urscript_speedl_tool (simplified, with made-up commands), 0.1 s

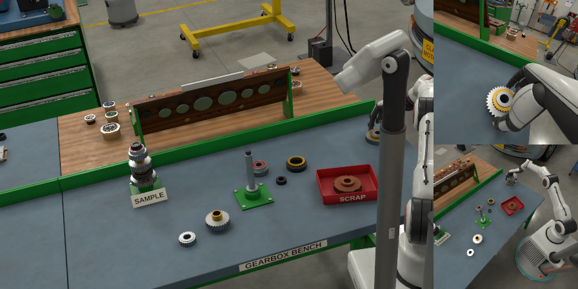R 503 1227 1919, -32 94 -11, -33 0 95, 60, tips 21 10 177, 21 121 178, 9 61 101, -14 57 90, -30 56 81. Base. Camera 1249, -6 53 85, 99 12 0

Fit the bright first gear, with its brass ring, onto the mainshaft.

speedl(in_tool([0.027, 0.002, -0.078, 0.00, 0.00, 0.00]), a=5)
rq_move(171)
set_thumb([0.000, 0.018, -0.005])
set_index([0.001, -0.019, -0.010])
set_middle([0.000, 0.001, -0.023])
set_ring([0.000, -0.001, -0.014])
set_little([0.000, 0.000, -0.009])
set_base([0.000, 0.000, 0.00])
